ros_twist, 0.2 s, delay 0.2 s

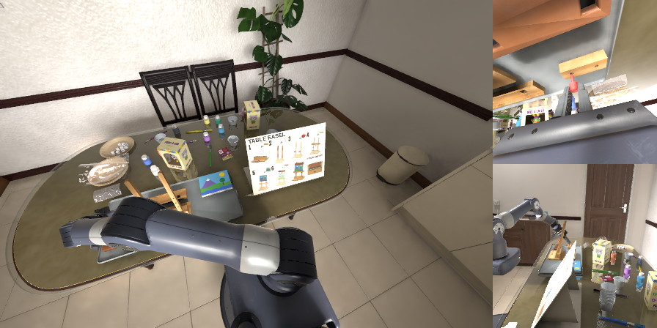R 460 589 67, 64 1 -77, -1 100 1, 14. Base. Camera 14 134 769, 60 -19 -78, -29 -96 0

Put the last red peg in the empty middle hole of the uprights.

twist: {linear: {x: -0.014, y: -0.011, z: 0.030}, angular: {x: 0.04, y: -0.07, z: -0.11}}
gripper: {position: 0.001}
cmd_vel: {linear: {x: 0.000, y: 0.000}, angular: {z: 0.00}}
